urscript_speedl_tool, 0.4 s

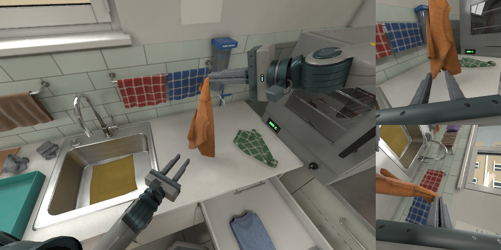R 82 219 434, -73 34 59, -27 -94 21, 3. L -23 555 340, 49 19 85, 87 0 -50, 37. Base. Head 8 45. Camera 1629, 0 71 71, 100 0 0

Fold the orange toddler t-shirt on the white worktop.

speedl(in_tool([-0.003, -0.001, -0.004, 0.00, 0.00, 0.00]), a=5) # right
rq_move(244) # right
speedl(in_tool([0.006, 0.037, 0.016, 0.36, 0.00, -0.06]), a=5) # left
rq_move(178) # left
set_base([0.000, 0.000, 0.000])
set_head([0.00, 0.00])
